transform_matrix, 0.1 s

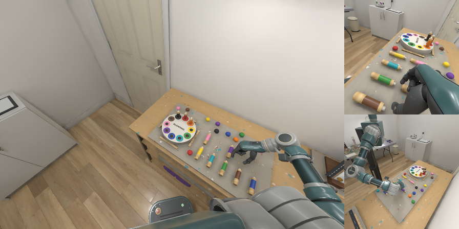R 260 -411 77, -28 30 -91, 71 70 1, 29, tips 15 16 124, 15 77 126, 6 43 74, -10 40 66, -22 39 59. Base. Camera 125 -21 716, 62 -11 -78, -19 -98 0
matrix: -0.642 0.714 -0.281 0.260 0.649 0.700 0.296 -0.411 0.408 0.007 -0.913 0.077; gripper: 0.029; thumb: 0.015 0.016 0.124; index: 0.015 0.077 0.126; middle: 0.006 0.043 0.074; ring: -0.010 0.040 0.066; little: -0.022 0.039 0.059
base: 0.000 0.000 0.000

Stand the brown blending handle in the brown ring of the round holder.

matrix: -0.605 0.714 -0.353 0.227 0.617 0.700 0.360 -0.419 0.504 -0.001 -0.864 0.068; thumb: 0.015 0.015 0.124; middle: 0.006 0.044 0.073; little: -0.021 0.039 0.059
